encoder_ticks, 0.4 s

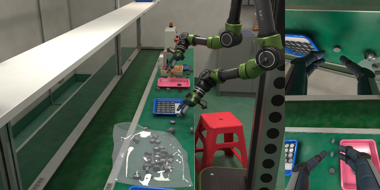R joints 38 -3 92 48 -99 36, 468 -352 152, 52 7 -85, 14 -99 0, 26, tips 0 -22 145, 12 21 147, -12 21 147. L joints -36 -25 94 -49 -66 -24, 364 142 65, 59 -20 -78, 11 98 -17, 36, tips 0 27 145, 12 -26 146, -12 -26 146. Torso joints 776. Base. Camera 305 1668 749, 16 -92 -36, -99 -16 -2
2477,2009,3089,2597,920,2453,26,0,-22,145,12,21,147,-12,21,147,1643,1760,3114,1492,1292,1772,36,0,27,145,12,-26,146,-12,-26,146,776,0,0,2048

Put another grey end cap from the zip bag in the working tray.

2478,2008,3089,2598,920,2453,26,0,-22,145,12,21,146,-12,21,146,1868,1753,3107,1535,1604,1444,31,0,24,145,12,-24,146,-12,-23,146,776,0,0,2048
